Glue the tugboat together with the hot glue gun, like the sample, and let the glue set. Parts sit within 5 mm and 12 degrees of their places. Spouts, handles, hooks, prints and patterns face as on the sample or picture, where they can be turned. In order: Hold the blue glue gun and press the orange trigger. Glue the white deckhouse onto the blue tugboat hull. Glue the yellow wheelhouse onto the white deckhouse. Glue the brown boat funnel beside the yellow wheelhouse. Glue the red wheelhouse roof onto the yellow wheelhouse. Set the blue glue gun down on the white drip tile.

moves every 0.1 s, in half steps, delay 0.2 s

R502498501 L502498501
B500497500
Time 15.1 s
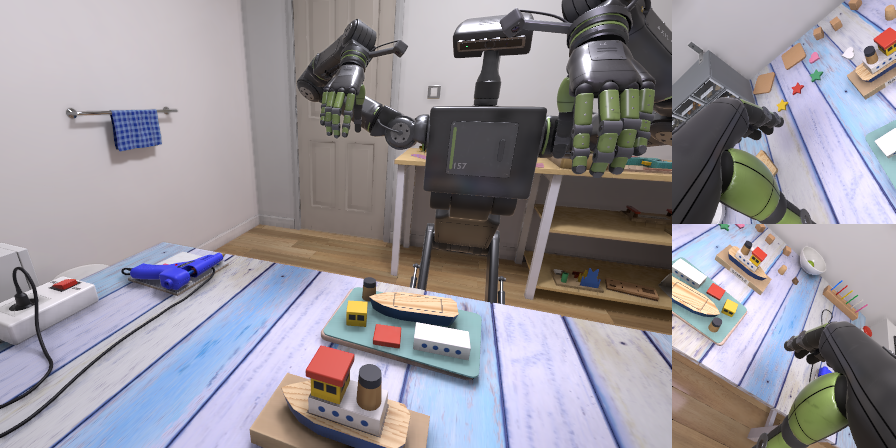C520 R511515447500600500467501406096t515488623i521606624m504606625r487607622l472604602e486486537 L577516362501600500533500594096t515512623i521394624m504394625r487393622l472396602e651504401

B501489500
B502478500
B503468499
R492500504 B504459499
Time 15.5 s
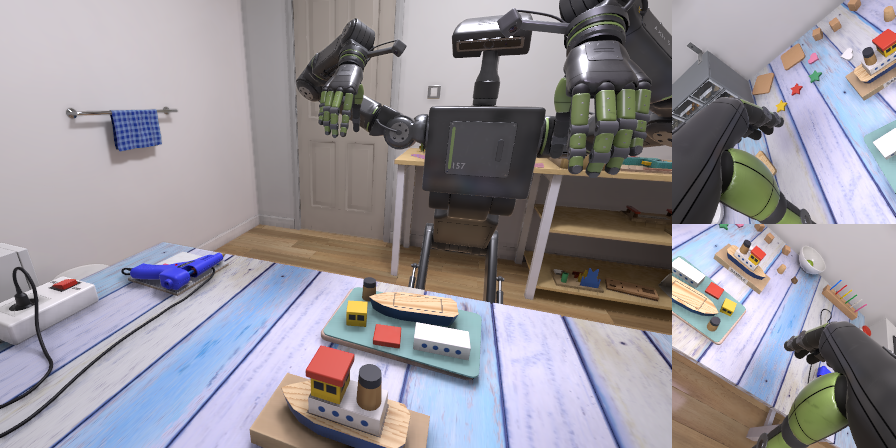C520 R509515448500600501467501406096t515488623i521606624m504606625r487607622l472604602e484486538 L575516362500600500533500594096t515512623i521394624m504394625r487393622l472396602e649504401

B505451499
B506445499
B506442499
B506441499
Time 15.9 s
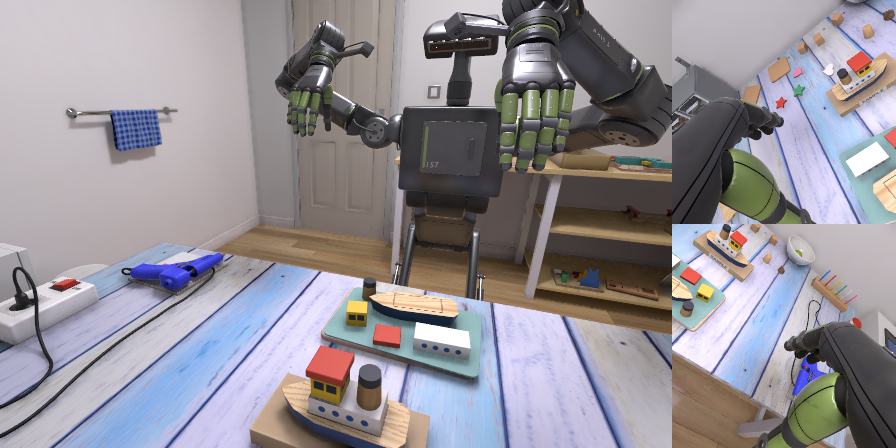C520 R492515452500600501467501406096t515488623i521606624m504606625r487607622l472604602e467486542 L559516366501600500533500594096t515512623i521394624m504394625r487393622l472396602e632504405

B505442499
R503498503 B505445499
B505449499
B504455499
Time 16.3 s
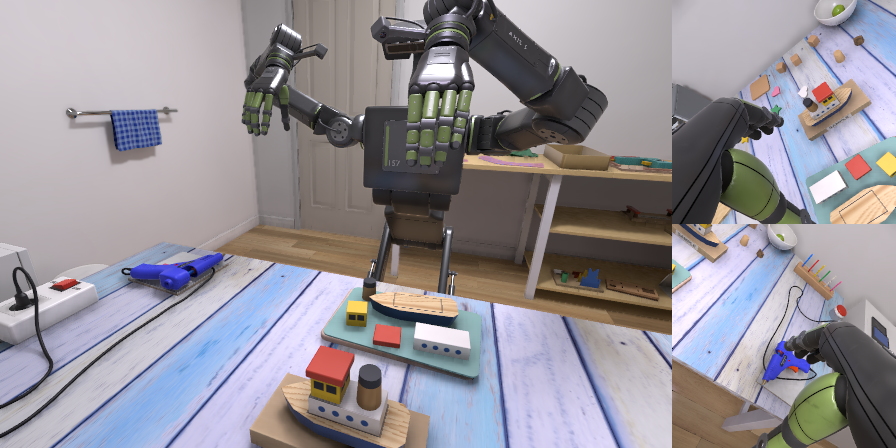C520 R463515460501600501466501406096t515488623i521606624m504606625r487607622l472604602e442485549 L529517373501600500534499594096t515512623i521394624m504394625r487393622l472396602e606504411

B503464499
L507498501 B503474500
B502484500
B501494500
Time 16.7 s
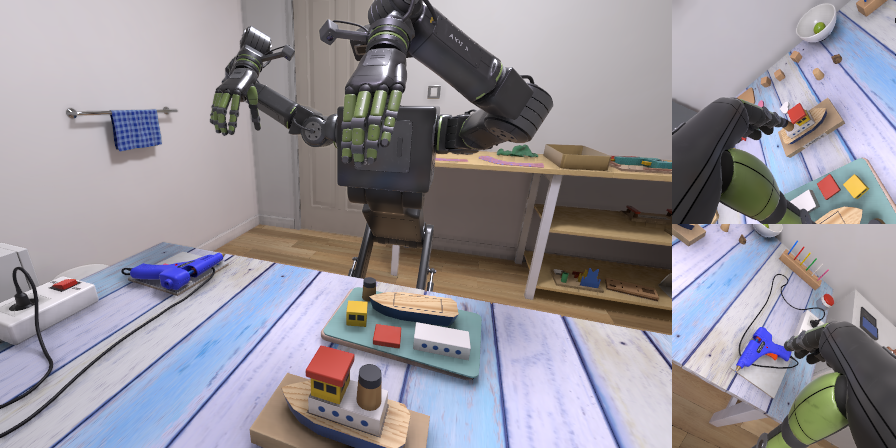C520 R445515465501600500466501406096t515488623i521606624m504606625r487607622l472604602e423485554 L511516378501600500534499594096t515512623i521394624m504394625r487393622l472396602e587505416

hold
hold
hold
hold
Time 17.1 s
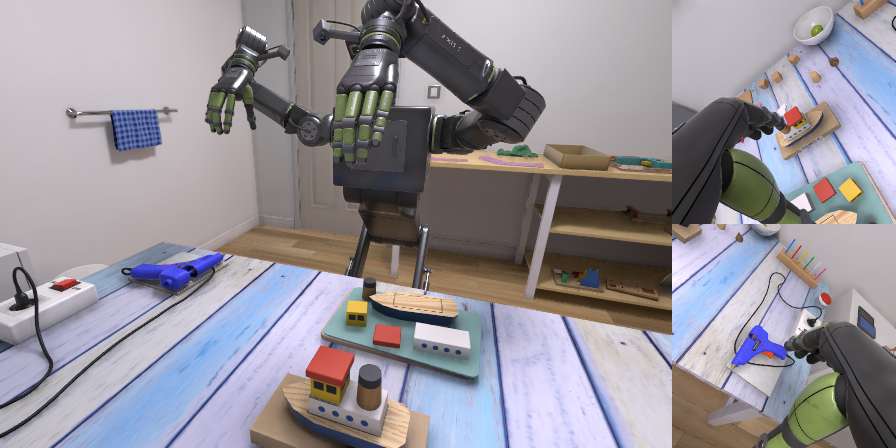C520 R444515465500600501466501406096t515488623i521606624m504606625r487607622l472604602e419485555 L510517378501600500534499594096t515512623i521394624m504394625r487393622l472396602e584505417

hold
hold
hold
L504498501
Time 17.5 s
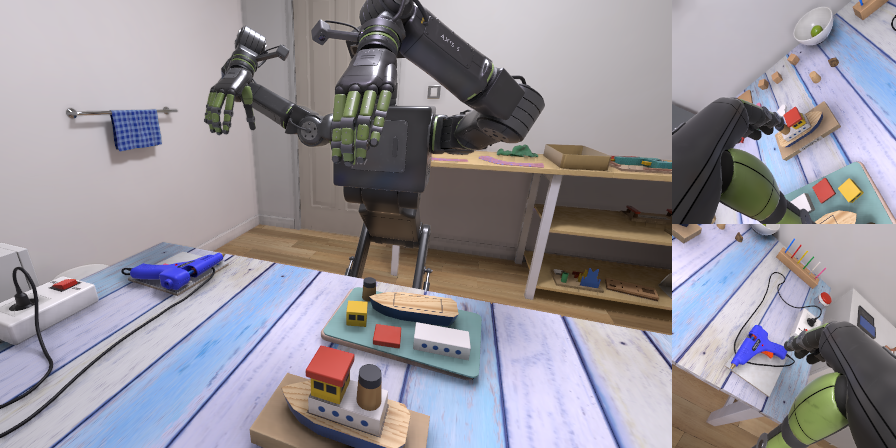C520 R443515465501600500466501406096t515488623i521606624m504606625r487607622l472604602e419486555 L509516379501600500534499594096t515512623i521394624m504394625r487393622l472396602e583504417

hold
R502498501 Li501500500r500511501l500502501
Li502500500m501500500r500542494l502524507
Li502500500m502500500r502563467l506554496
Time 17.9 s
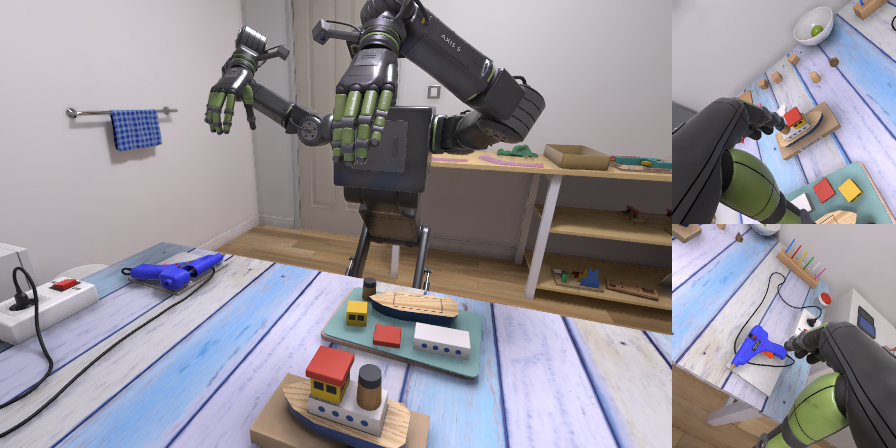C520 R443515465500600501466501406096t515488623i521606624m504606625r487607622l472604602e419486555 L509516379501600500534499594096t515512623i521394624m504394625r487394622l472396602e583504417

Lr503550448l507560468
Ll505537455
Ll501510466
Ll500500487
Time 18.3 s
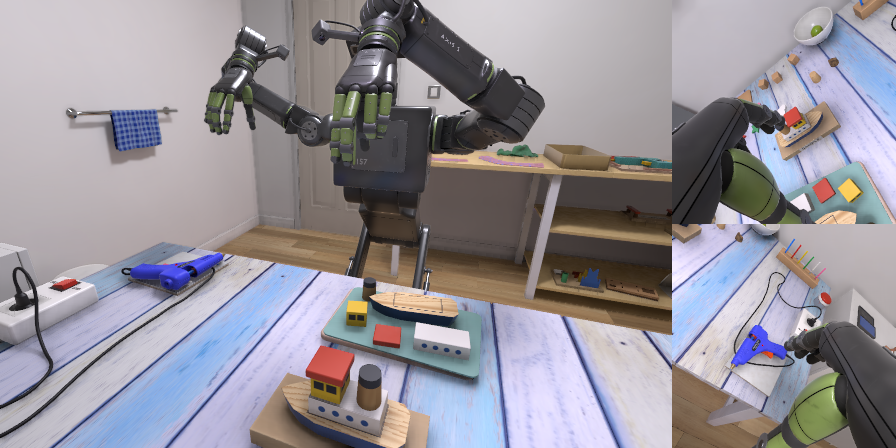C520 R443515465500600501466501406096t515488623i521606624m504606625r487607622l472604602e419486555 L509517379501600500534499594096t515512623i523394624m506394625r490460580l478459586e583504417

Lr500499495l501500495
R504498501498500499500 Ll500499496
R508498499498502493500 Lr500500498l500500498
R514500496495504483500 Lr500500499l500500499
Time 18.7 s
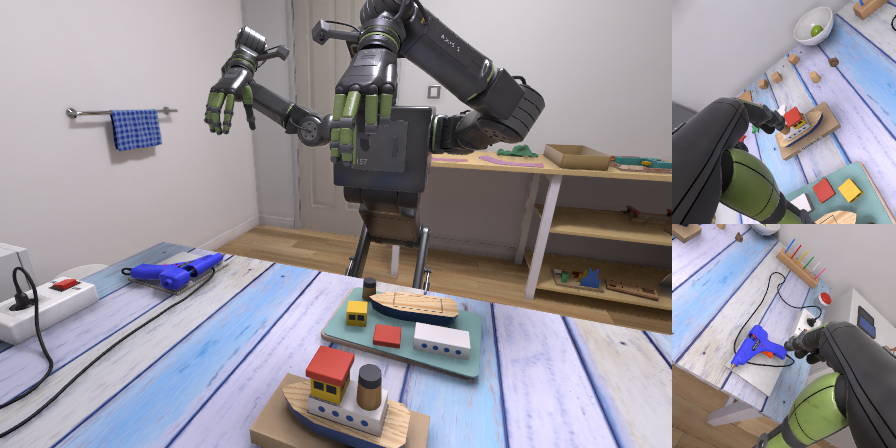C520 R443515465500600500466501406096t515488623i521606624m504606625r487607622l472604602e419486555 L509517379501600500534499594096t515512623i523394624m506394625r490460568l479462562e583504417

R522500492493506471500e495514506
R530500488492510460500e492520506
R537494486489512447500e491526508
R542488480486516435500e488534508
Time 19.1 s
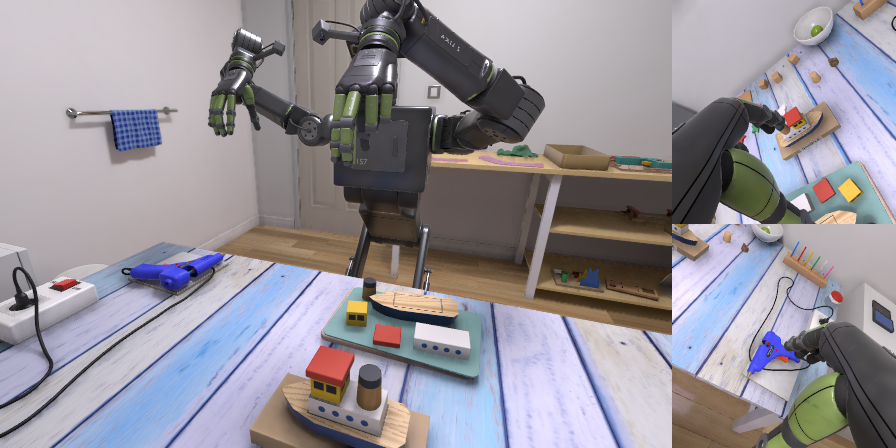C520 R447515463517599496463503407096t515488623i521606624m504606625r487607622l472604602e418488556 L509517379501600500534499594096t515512623i523394624m506394625r490460566l479461560e583504417

R545476477487520425500e487540507
R544464474489522412500e485546506
R537446471490524399500e485552506
R522430466493526388500e483560502
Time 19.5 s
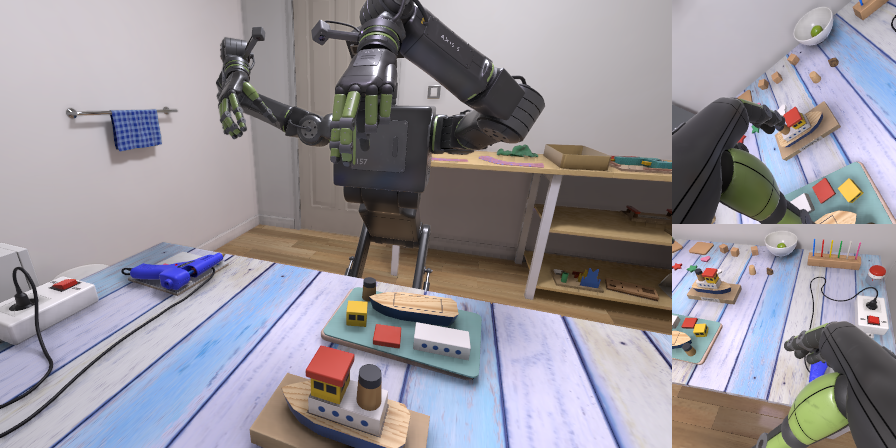C520 R456512459556581484456513411096t515488623i521606624m504606625r487607622l472604602e416495557 L509517379501600500534499594096t515512623i523394624m506394625r490460566l479461560e583504417

R502420466497528377500e484566497
R476414463505526364500e484572495
R447414457509524355500e484574487
R418430452517520349500e488572483
